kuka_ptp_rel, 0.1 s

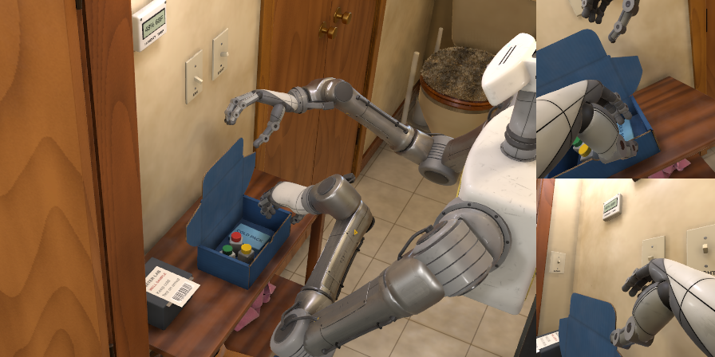R joints 24 30 -6 109 82 -45 -1, 676 -133 269, 19 83 -53, 70 26 66, 68, tips 12 9 134, 25 93 135, 7 93 135, -12 93 131. L joints 35 14 -67 112 -9 -87 84, 542 -94 103, 21 -25 -94, -98 0 -22, 37, tips 14 -24 134, 25 -77 135, 6 -77 135, -11 -78 132. Torso joints 785. Base. Camera -70 1306 1426, 33 -71 -62, -88 -46 5

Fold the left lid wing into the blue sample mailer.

R: GRIP(68.1)
L: GRIP(37.2)
